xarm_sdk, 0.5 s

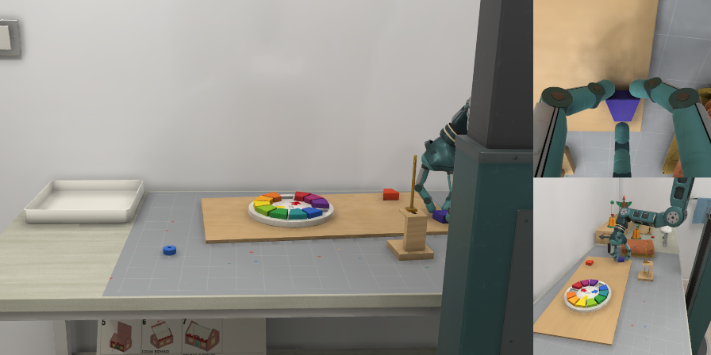R 367 -11 34, 0 0 -100, -40 -92 0, 42, tips 0 -18 152, 16 9 153, -45 26 153. Base. Camera -1004 432 497, 96 -4 -28, -3 -100 1
arm.set_servo_cartesian([366.5, -10.8, 33.6, 179.9, 0.2, -23.7])
arm.set_gripper_position(241)
arm.move_thumb(0.0, -18.2, 152.4)
arm.move_index(15.7, 9.1, 152.6)
arm.move_middle(-44.5, 25.7, 152.9)
base.move(0.0, 0.0, 0.0)

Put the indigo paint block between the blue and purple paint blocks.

arm.set_servo_cartesian([366.3, -10.8, 33.0, 180.0, 0.1, -23.7])
arm.set_gripper_position(162)
arm.move_thumb(0.0, -12.2, 152.4)
arm.move_index(11.7, 7.1, 152.6)
arm.move_middle(-36.5, 20.7, 151.9)
